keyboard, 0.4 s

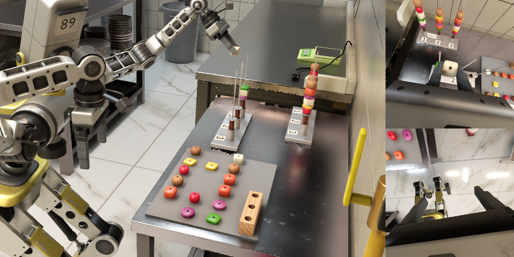R -203 536 902, 0 100 0, -14 0 -99, 110. L 180 508 1631, 67 71 -22, -30 0 -95, 30. Base. Camera 812, 2 46 89, 100 -5 0

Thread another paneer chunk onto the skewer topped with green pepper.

L> d11 r11 w21 q1 x2
